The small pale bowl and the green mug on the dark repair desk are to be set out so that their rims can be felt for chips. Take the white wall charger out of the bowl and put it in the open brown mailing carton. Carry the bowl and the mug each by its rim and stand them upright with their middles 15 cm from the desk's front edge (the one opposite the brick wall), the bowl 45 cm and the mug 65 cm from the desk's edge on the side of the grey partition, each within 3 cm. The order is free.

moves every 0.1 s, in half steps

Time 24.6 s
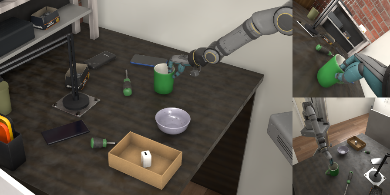C534 R527719608475595520424468557000t513532604i518543605m504545605e608632549

R502492500
R502482500
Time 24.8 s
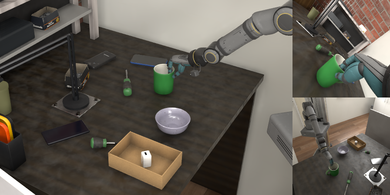C534 R527719608475595520424468557000t513533604i518543605m505545605e608632549

R506464497m499490495
R513442492
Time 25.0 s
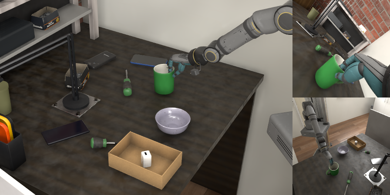C534 R527717608475595520424468557000t512533604i518543605m504546606e608631548

R532436480500500502500
R559444458
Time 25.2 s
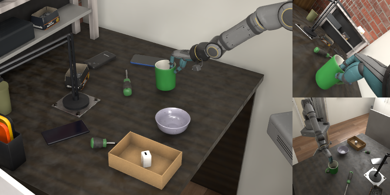C534 R529712607474595520424468557000t512533604i518543605m503545605e611627547

R583464441
R599480428
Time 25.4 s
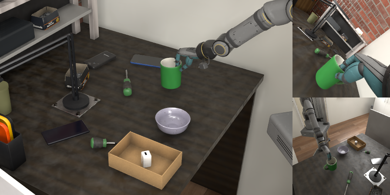C534 R535708602474595520424467557000t512532604i518543605m503545605e615621543

R601492428
R596498431
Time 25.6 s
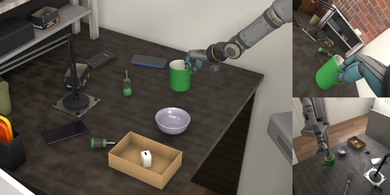C534 R543707596474594520424467557000t512532604i518543605m503545605e620615540

R583508441498498500500
R566516453
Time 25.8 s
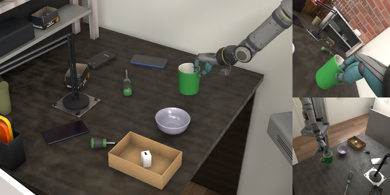C534 R551708590474594520424467556000t512532604i518543605m503545605e623612537

R548524467
R528524482
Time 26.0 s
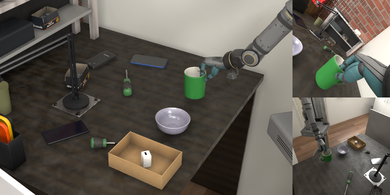C534 R555710587474595519424468556000t512532604i518543605m503545605e625611536

R515518492
hold
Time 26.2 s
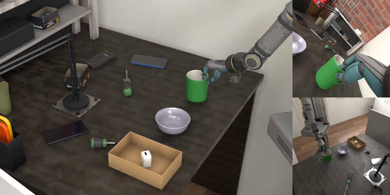C534 R556712586474595519424468556000t512532604i518543605m503545605e625611536

R504502499
hold
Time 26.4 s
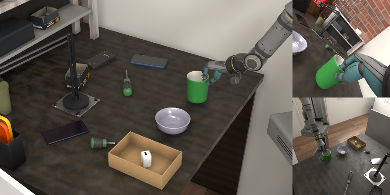C534 R557712586474595519424468556000t512532604i518543605m503545605e624611537

hold
hold
R500506502502500502500
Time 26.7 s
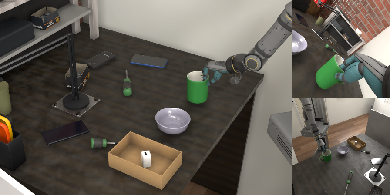C534 R557712586474595519424468556000t512532604i518543605m503545605e624611537

R500516502e480510503
R500526502
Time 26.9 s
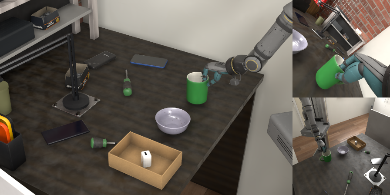C534 R557714586474594519424467556000t512532604i518543605m503545605e623612537

R500530500
R502524502502502502500
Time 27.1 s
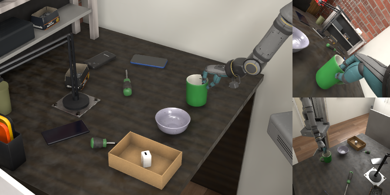C534 R556717586473594519424467556000t512532604i518543605m503545605e621613538

R502518500
Rt505524488
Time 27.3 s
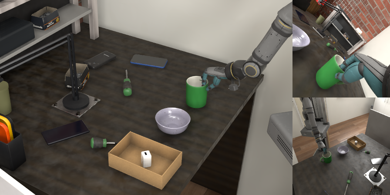C534 R556718586473594520424466556000t512532604i518543605m503545605e619615538

hold
hold
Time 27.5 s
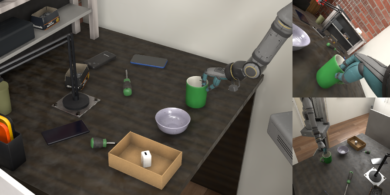C534 R556719586473594520425466556000t513532604i518543605m503545605e619615538

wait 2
R502500502
hold
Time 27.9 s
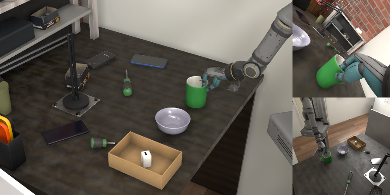C534 R556719586473594520425466556000t513533604i518543605m503545605e619615538

hold
R502500502498500500500t503518493i498487494m501492496
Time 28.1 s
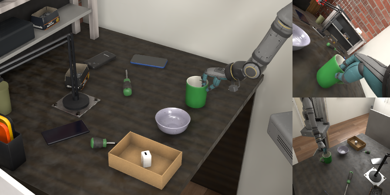C534 R556719586473594520425466556000t513533604i518543605m503545605e619615539

Rt501506498i499496498m500497499
R502498502t500499500i500501500m500501500
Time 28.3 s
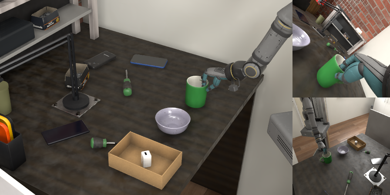C534 R557719586473594520425467557000t513532604i519543605m503545605e619615539

R502496500t500499500m500502500
R502486500t500499500i500502500m500502500
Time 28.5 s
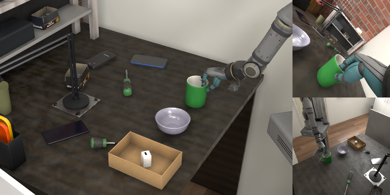C534 R557719586473594520425467557002t513531604i518545606m503547606e619615539

R504474499t500498500i500502500m500502500
R506448497t500495500i500507500m500506500
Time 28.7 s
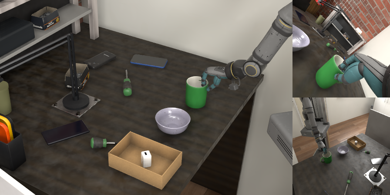C534 R557717586473594520425467557005t512529604i518546605m503548606e620614538

R508428497t500488500i500513500m500512499
R508408497t500484500i500517500m501514499
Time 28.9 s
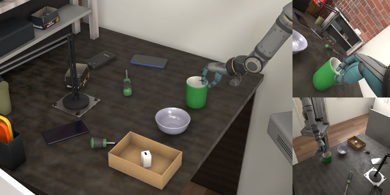C534 R557712586473594520425467557015t512525604i518551605m503553606e624611536

R508400497t500482500i499518500m501516500
R506404499t500482500i499518500m501517500
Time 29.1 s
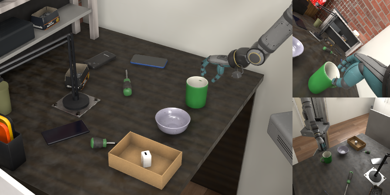C534 R558704585473594520425467557036t512514604i518563606m503563605e629607532

R504418499t500488500
R502440502t500494500
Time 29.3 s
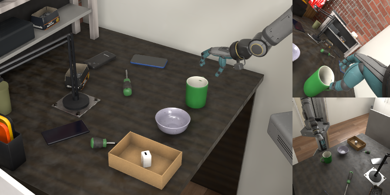C534 R558696585473594520425467557056t512504604i518573606m504573605e634605529

R500460502m500503500
R500478502i500501500
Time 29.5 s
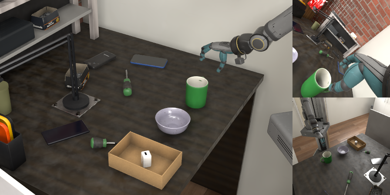C534 R558692585473594520425467557059t512503604i518575606m504575605e637604527

hold
hold
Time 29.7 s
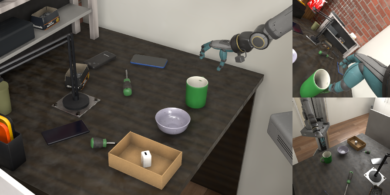C534 R558691585473594520425467557060t512503604i518575606m504576605e637604527

hold
hold
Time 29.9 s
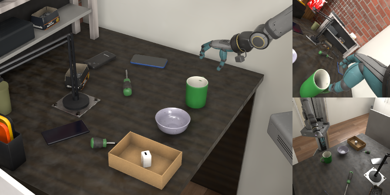C534 R558691585473594520425467557060t512503604i518575606m504576605e637604527

hold
hold
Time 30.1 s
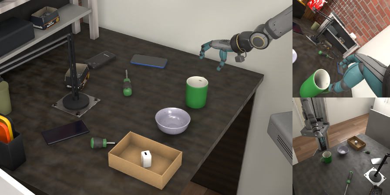C534 R558691585473594520425467557060t512503604i518575606m504576605e637604527

hold
hold
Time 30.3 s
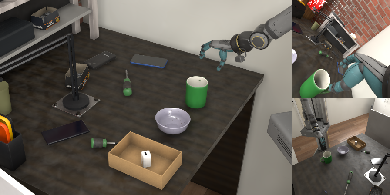C534 R558691585473594520425467557060t512503604i518575606m504576605e637604527

hold
hold
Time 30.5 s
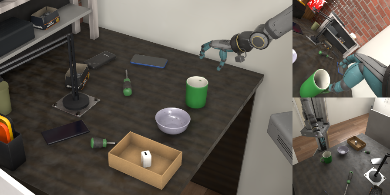C534 R558691585473594520425467557060t512503604i518575606m504576605e637604527

done
